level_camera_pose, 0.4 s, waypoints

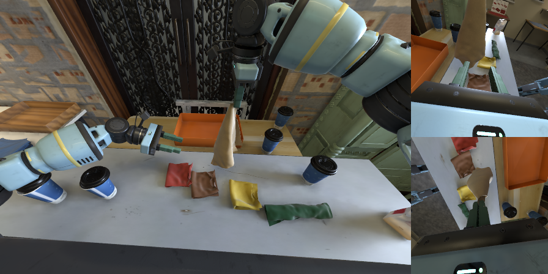R 99 229 381, -1 100 -1, 6 1 100, 2. L -103 390 347, 94 35 -1, -1 0 -100, 45. Base. Head 3 45. Camera 630, 0 71 71, 100 0 0
R525557345499600499506501600002 L474597337594535499499500400045 B500500500 E500500

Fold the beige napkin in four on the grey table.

R525557345499600499506501600005 L474598337
